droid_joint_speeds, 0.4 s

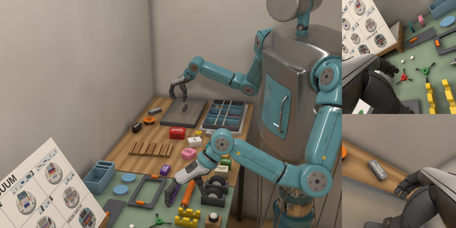R joints -2 31 41 95 18 -74 18, 345 -638 863, 0 1 -100, 63 -78 -1, 51, tips 15 14 124, 24 79 125, 6 80 125. L joints 27 25 -20 107 17 -84 25, 524 238 907, 0 0 -100, -100 0 0, 96, tips 15 12 123, 21 -106 124, 4 -106 125. Torso joints 345. Base. Camera 758 1203 1668, -18 -89 -43, -98 21 -3

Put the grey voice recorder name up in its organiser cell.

[0.98, 0.12, -0.57, -0.97, -0.64, 0.12, 0.51, 0.47, 0.000, 0.000, 0.000, 0.000, 0.000, 0.000, 0.000, 0.000, 0.000, 0.00, 0.00, 0.00, 0.00, 0.00, 0.00, 0.00, 0.00, 0.000, 0.000, 0.000, 0.000, 0.000, 0.000, 0.000, 0.000, 0.000, 0.000, 0.000, 0.000, 0.000]
